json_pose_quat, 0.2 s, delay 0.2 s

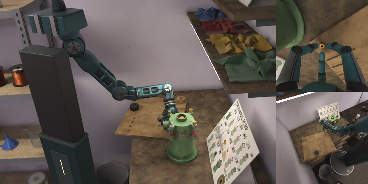R 315 -393 51, 1 0 -100, 75 66 1, 26, tips 0 -21 152, 18 11 152, -18 10 152. Base. Camera -928 -946 1041, 75 46 -47, 48 -87 -8
{"arm": {"position": [0.315, -0.393, 0.051], "rotation": [0.002, 0.415, 0.910, 0.002], "gripper": 0.026, "thumb": [0.000, -0.021, 0.152], "index": [0.018, 0.011, 0.152], "middle": [-0.018, 0.010, 0.152]}, "base": [0.000, 0.000, 0.000]}

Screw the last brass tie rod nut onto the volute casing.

{"arm": {"position": [0.314, -0.392, 0.033], "rotation": [-0.002, 0.433, 0.902, 0.002], "index": [0.019, 0.011, 0.153], "middle": [-0.018, 0.011, 0.152]}}
